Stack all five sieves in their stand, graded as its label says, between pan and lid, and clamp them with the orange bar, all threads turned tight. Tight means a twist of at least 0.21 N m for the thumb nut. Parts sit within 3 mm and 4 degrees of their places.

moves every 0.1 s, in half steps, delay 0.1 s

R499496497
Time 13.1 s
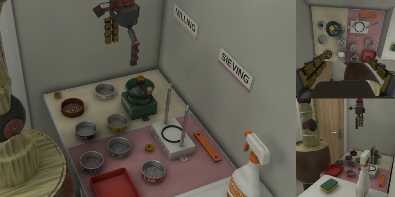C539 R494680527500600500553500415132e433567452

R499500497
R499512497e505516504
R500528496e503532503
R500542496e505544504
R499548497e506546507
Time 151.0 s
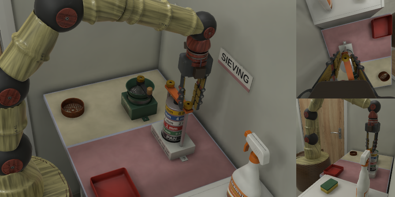C539 R550708505500600500407500463036e461607458

R499496497502384501500
R499498497500384500500
R499498497500384500500
R499498497500386500500
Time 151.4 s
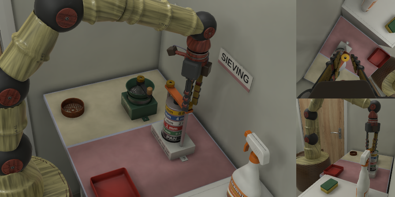C539 R550708505500600500466500406036e461607458

R499496497502386501500
R499496497502384501500
R499496497500384500500
R499498497500384500500
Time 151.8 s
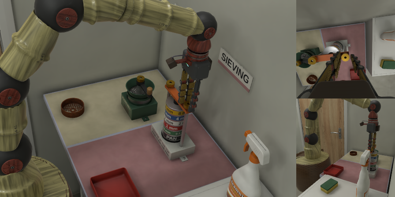C539 R550707505500600500546501411036e461607458

R498498499500384500500
R499498497501384498500
R499496497503384499500
R499496497502384501500
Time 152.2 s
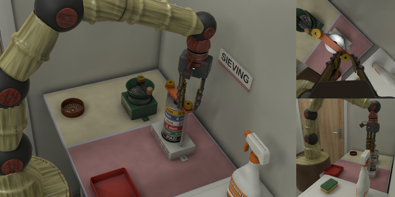C539 R550708505500600500597500476036e461607458

R499496497500386500500
R499498497500386500500
R498496499500384500500
R498496499500384500500
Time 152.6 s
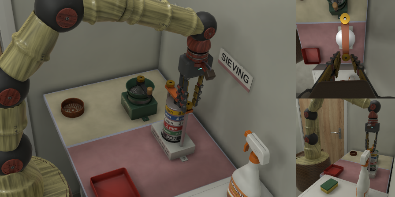C539 R550708505500600500583500555036e461607458

R499496497500384500500
R499498497502384501486
R499498497502384501500
R499498497503392499500
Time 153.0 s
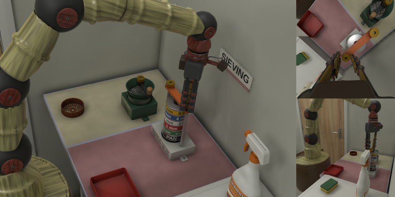C539 R550708505499600500514500599036e461607459

R499496497501432498500
R499496497500474500500
hold
R498496495500500500500
